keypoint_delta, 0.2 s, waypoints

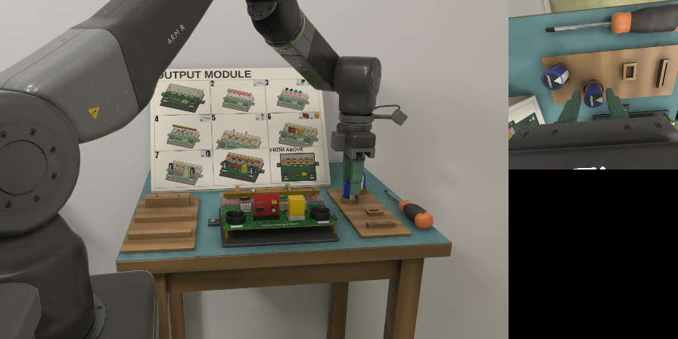R 203 313 872, 0 100 0, 11 0 -99, 41. Base. Camera 360, 0 30 95, 100 0 0

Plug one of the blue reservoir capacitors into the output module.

R500500500504500460495500540 B500500500
